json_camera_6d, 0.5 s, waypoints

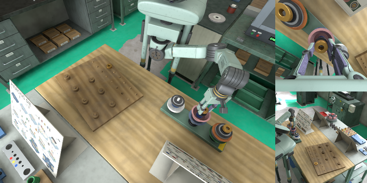R 335 87 738, -5 56 83, -100 -1 -5, 38. Base. Camera 835, 5 -57 -82
{"arm": {"position": [0.335, 0.087, 0.738], "rotation": [0.022, 0.827, -0.561, -0.999, -0.010, -0.053], "gripper": 0.038}, "base": [0.000, 0.000, 0.000]}

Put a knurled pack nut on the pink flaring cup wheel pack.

{"arm": {"position": [0.335, 0.090, 0.741], "rotation": [-0.178, 0.806, -0.564, -0.983, -0.174, 0.060], "gripper": 0.026}, "base": [0.000, 0.000, 0.000]}
